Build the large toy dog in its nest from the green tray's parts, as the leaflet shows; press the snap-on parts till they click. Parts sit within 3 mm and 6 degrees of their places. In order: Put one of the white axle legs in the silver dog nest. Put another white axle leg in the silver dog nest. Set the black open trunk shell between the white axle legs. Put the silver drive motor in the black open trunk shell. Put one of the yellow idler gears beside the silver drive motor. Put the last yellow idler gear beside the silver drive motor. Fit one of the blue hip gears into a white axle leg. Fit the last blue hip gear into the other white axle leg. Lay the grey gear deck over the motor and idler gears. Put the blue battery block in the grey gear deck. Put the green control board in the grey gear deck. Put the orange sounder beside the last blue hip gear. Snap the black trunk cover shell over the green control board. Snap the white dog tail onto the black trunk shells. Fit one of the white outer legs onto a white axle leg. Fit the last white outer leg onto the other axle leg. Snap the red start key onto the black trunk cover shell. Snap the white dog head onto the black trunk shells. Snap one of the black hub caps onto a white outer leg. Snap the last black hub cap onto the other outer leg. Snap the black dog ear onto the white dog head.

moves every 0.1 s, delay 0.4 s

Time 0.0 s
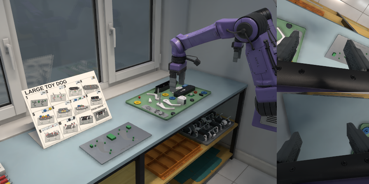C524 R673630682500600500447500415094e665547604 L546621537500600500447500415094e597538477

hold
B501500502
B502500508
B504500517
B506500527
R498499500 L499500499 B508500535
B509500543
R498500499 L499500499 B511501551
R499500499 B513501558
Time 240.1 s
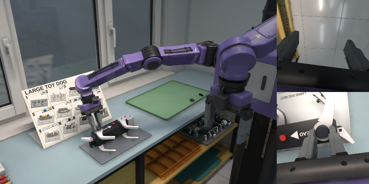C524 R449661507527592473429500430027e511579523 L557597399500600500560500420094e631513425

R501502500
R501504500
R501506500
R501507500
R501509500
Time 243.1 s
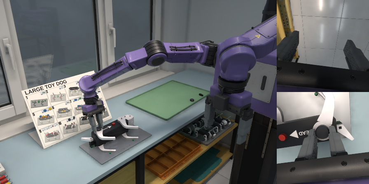C524 R449661507515598485428500430027e515571513 L557597399500600500560500420094e631513425

hold
R501499499502500502500
R501499499505500505500
R501499498508500508500
R502499498510500510500
R502499498510500510500
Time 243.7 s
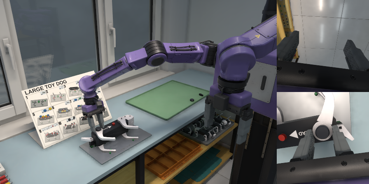C524 R449662507515598485428500430039e515571513 L557597399500600500560500420094e631513425

R501499499509499509500
hold
hold
R500500501501500501500
hold
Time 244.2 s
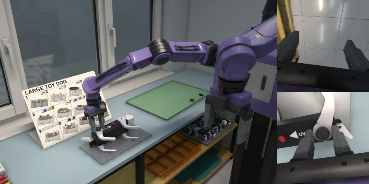C524 R449661506505600495428500430039e520567505 L557597399500600500560500420094e631513425

hold
hold
R500500500500500500461
hold
hold
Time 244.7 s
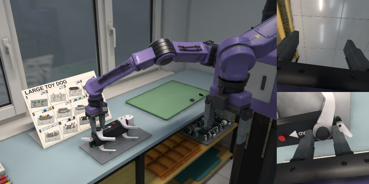C524 R449661506500600500429500430039e523566501 L557597399500600500560500420094e631513425

R500500501
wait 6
R500501500
R500502500
R500503500
R500504501
R500505501
R500506501
hold
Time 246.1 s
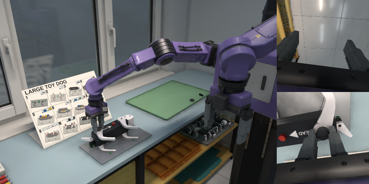C524 R449661506500600500429500430027e523566501 L557597399500600500560500420094e631513425

hold
R500503500
R500501500
hold
R500500501500500499516
hold
R500500500500500500500
hold
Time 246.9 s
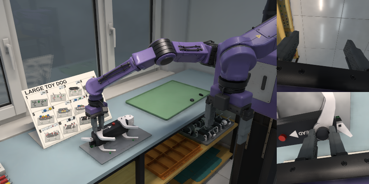C524 R449661506500600500429500430027e523566501 L557597399500600500560500420094e631514425

R500499499
R500493500e501498498
R501487501e504494496
R505483505
R512482512
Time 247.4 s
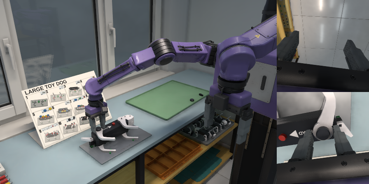C524 R449662506500600500429500430043e522566501 L557597399500600500560500420094e631513425

R525487527
R537492541
R549498554e515468499
R556499560e514469502
R560500564500499499500e511471507
